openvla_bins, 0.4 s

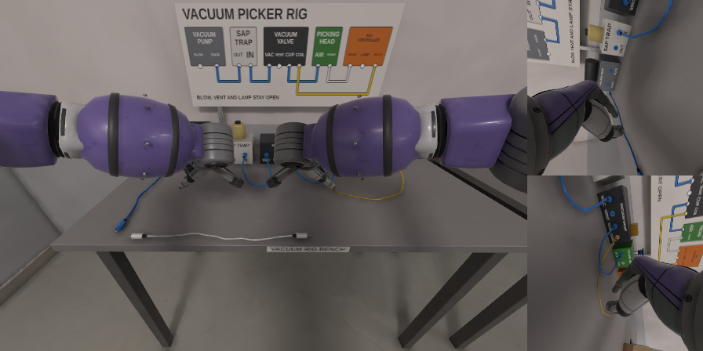R 177 15 515, 70 60 40, -1 -55 84, 9, tips 15 30 125, 15 64 125, 6 44 75, -10 40 66. L -213 15 516, -70 60 40, 0 55 -83, 9, tips 15 -30 124, 15 -64 125, 6 -44 74, -10 -40 66. Base. Head 0 31. Camera 378, 0 -86 -52

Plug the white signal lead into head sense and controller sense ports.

128 128 128 128 128 128 26 128 128 128 128 128 128 128 128 128 128 128 128 128 128 128 128 128 128 24 128 128 128 128 128 128 128 128 128 128 128 128 74 173 128 128 128
